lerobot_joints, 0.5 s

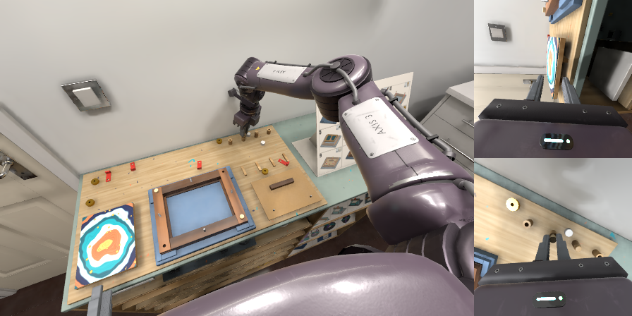R joints 93 21 -125 45 -58 25 92, 672 -260 62, 12 7 -99, 51 -86 0, 12. L joints -30 61 -69 118 84 8 -56, 277 266 51, 99 1 -16, -16 0 -99, 36. Torso joints 818. Base. Camera 126 -26 633, 58 -22 -78, -35 -94 0
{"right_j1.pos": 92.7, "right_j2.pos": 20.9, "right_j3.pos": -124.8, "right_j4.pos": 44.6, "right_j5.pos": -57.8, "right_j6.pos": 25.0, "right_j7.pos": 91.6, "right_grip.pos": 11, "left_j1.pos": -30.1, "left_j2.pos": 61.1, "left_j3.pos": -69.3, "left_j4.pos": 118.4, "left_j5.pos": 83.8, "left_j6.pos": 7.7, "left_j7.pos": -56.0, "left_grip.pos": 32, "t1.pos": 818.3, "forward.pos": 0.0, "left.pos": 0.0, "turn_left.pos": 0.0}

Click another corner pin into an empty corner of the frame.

{"right_j1.pos": 99.4, "right_j2.pos": 24.6, "right_j3.pos": -121.8, "right_j4.pos": 53.7, "right_j5.pos": -63.3, "right_j6.pos": 22.7, "right_j7.pos": 92.8, "right_grip.pos": 0, "left_j1.pos": -30.2, "left_j2.pos": 61.1, "left_j3.pos": -69.3, "left_j4.pos": 118.4, "left_j5.pos": 83.8, "left_j6.pos": 7.7, "left_j7.pos": -56.0, "left_grip.pos": 32, "t1.pos": 818.2, "forward.pos": 0.1, "left.pos": -0.1, "turn_left.pos": 0.0}
